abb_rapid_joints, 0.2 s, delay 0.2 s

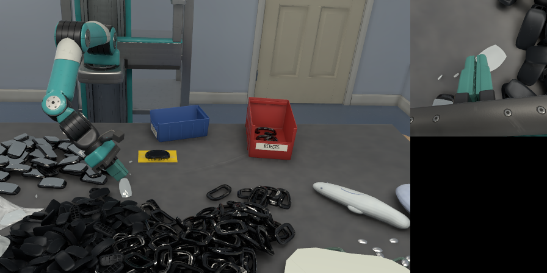R joints 8 67 71 -48 23 127, 828 -1 50, 22 66 -72, 95 -32 0, 1. Torso joints 617. Camera 1950 74 784, -87 13 -47, 11 99 6
MoveAbsJ [8.4,66.7,71.3,-48.1,22.9,127.5], vmax, fine, tool0;
g_MoveTo 1.1;
Set_torso [617.3];

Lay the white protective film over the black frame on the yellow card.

MoveAbsJ [8.0,60.9,73.5,-51.7,28.4,127.4], vmax, fine, tool0;
g_MoveTo 0.4;
